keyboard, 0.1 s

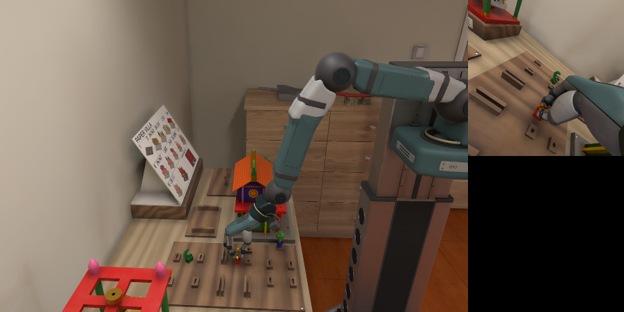R 7 703 815, -1 99 -10, -100 0 10, 0, tips 15 40 124, 21 55 125, 5 55 125. Base. Camera 745, 0 42 91, 100 1 0

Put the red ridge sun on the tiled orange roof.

> r1
